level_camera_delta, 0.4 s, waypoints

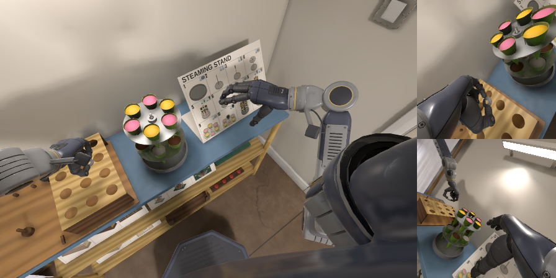R 87 421 363, -55 82 17, -78 -57 25, 96, tips 15 -12 123, 21 106 124, 4 106 125, -13 107 122, -28 104 102. L -353 520 248, 0 100 0, 16 0 -99, 11, tips 18 -29 107, 18 -63 108, 7 -45 63, -10 -42 56, -22 -42 51. Base. Camera 735, 0 84 54, 100 0 0

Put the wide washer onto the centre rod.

R500500500 L601440598500534500489t500497498i501505498m500501500r500500500l501500500
